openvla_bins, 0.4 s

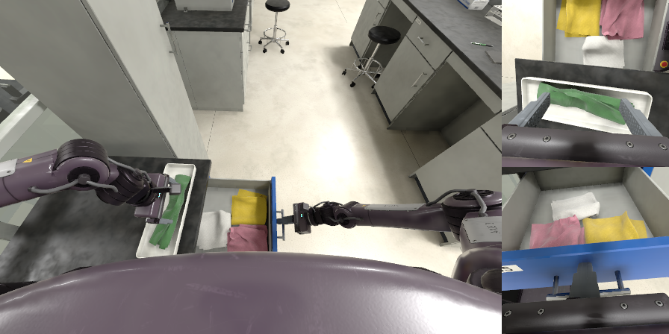R 120 226 784, -81 28 52, 5 -84 53, 0. L -246 109 584, 12 35 93, -5 94 -34, 104. Base. Head 0 58. Camera 1529, 0 -53 -85

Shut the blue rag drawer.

101 127 129 128 128 128 0 128 128 128 128 128 128 240 128 128 128 128 128
